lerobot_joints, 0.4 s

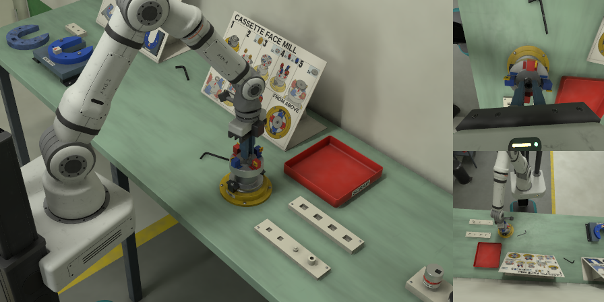R joints 27 27 115 -2 37 63, 479 -222 139, 1 -2 -100, 100 1 1, 15. Torso joints 539. Camera -615 -1025 1255, 60 48 -64, 63 -78 1
{"j1.pos": 27.4, "j2.pos": 26.6, "j3.pos": 115.4, "j4.pos": -1.6, "j5.pos": 37.2, "j6.pos": 63.5, "grip.pos": 14, "t1.pos": 539.4}

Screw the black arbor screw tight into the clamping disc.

{"j1.pos": 27.2, "j2.pos": 26.5, "j3.pos": 115.7, "j4.pos": -0.8, "j5.pos": 37.0, "j6.pos": 121.1, "grip.pos": 0, "t1.pos": 539.4}
